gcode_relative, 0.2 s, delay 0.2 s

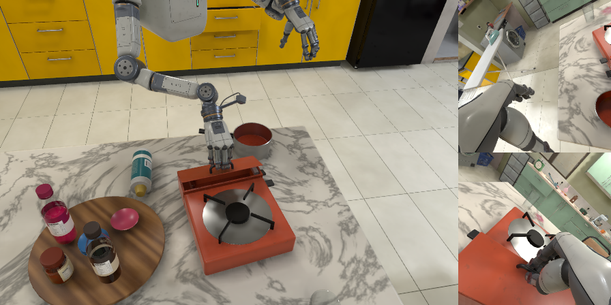R 551 -195 127, 20 -9 -98, 90 -37 22, 1, tips 15 35 124, 21 50 126, 4 52 124, -13 53 122, -27 50 109. L 451 192 351, 0 0 -100, -100 0 0, 96, tips 15 12 123, 21 -106 124, 4 -106 125, -13 -107 122, -28 -104 102. Camera 1134 -696 845, -57 50 -66, 65 76 2

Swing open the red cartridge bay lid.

T1 G91 G1 X-2.8 Y1.0 Z3.1 A0.0 B0.0 C0.0 S0.0
